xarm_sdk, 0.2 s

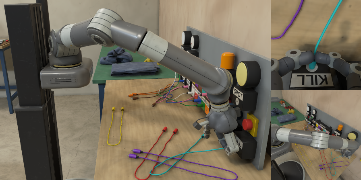R 673 -396 50, 25 12 -96, -10 99 10, 0, tips 0 -15 159, 30 102 172, 0 7 160, -30 102 173. Base. Camera 294 -1254 573, 6 95 -32, 100 -7 -1
arm.set_servo_cartesian([672.7, -396.4, 50.1, 174.2, 15.1, -175.6])
arm.set_gripper_position(0)
arm.move_thumb(0.0, -15.1, 158.6)
arm.move_index(30.3, 102.4, 172.5)
arm.move_middle(0.0, 6.9, 160.2)
arm.move_ring(-30.3, 101.7, 172.8)
base.move(0.0, 0.0, 0.0)

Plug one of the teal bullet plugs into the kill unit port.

arm.set_servo_cartesian([668.5, -396.8, 56.0, 174.2, 15.2, -175.6])
arm.set_gripper_position(89)
arm.move_thumb(0.0, -21.1, 158.6)
arm.move_index(30.3, 120.8, 159.6)
arm.move_middle(0.0, 19.6, 160.5)
arm.move_ring(-30.3, 121.6, 159.3)
